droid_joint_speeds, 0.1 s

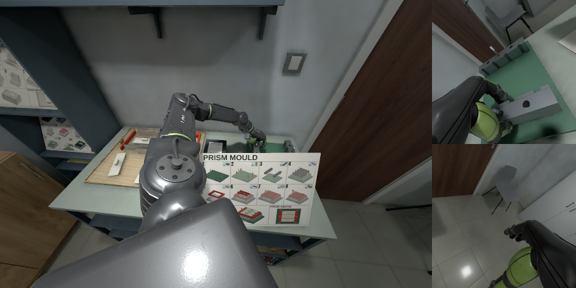R joints 129 92 -83 125 -85 97 -147, 332 -377 1211, 0 0 -100, 100 1 0, 96, tips 15 -12 123, 21 106 124, 4 106 125, -13 107 122, -28 104 102. L joints 73 76 -100 73 125 -29 -47, 497 508 860, 5 -1 -100, -94 35 -5, 25, tips 10 -26 124, 25 -64 125, 11 -67 126, -10 -43 56, -22 -42 51. Torso joints 456. Base. Head 66 43. Camera 58 79 1430, 30 66 -69, 91 -41 0

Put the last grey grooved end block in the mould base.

[0.00, 0.00, 0.00, 0.00, 0.00, 0.00, 0.00, 0.00, 0.000, 0.000, 0.000, 0.000, 0.000, 0.000, 0.000, 0.000, 0.000, 0.000, 0.000, 0.000, 0.000, 0.000, 0.000, -0.08, -0.03, 0.02, -0.04, 0.07, 0.04, -0.08, 0.90, 0.000, 0.000, 0.000, 0.000, 0.000, 0.000, 0.000, 0.000, 0.000, 0.000, 0.000, 0.000, 0.000, 0.000, 0.000, 0.000, 0.000, 0.000, 0.00, 0.00, 0.00]
